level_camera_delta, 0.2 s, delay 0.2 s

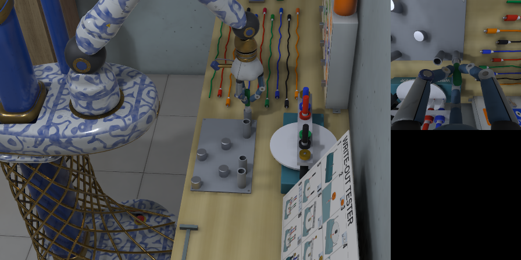R 66 1190 1403, 0 100 0, 61 0 80, 10, tips 0 -11 146, 13 7 146, -11 6 147. Base. Camera 1302, -5 68 73, 100 7 0

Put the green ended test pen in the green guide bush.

R500497500500500500490t500517490i478488485m522487484
